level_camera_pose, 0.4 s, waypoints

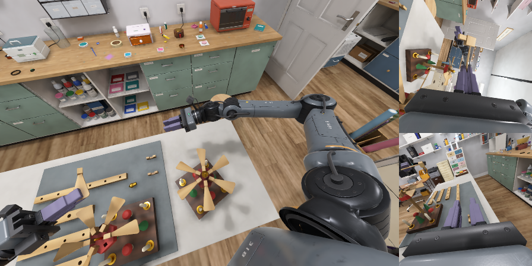R -142 482 321, -96 18 -23, -22 10 97, 23. L -316 378 34, 70 11 70, 5 -99 10, 2. Base. Camera 719, 0 86 51, 100 0 0
R465621330404518477478510597023 L421595259570511570505401510002 B500500500

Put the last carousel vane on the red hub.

R441601306408517465466513593023 L421595259570511570505401510000
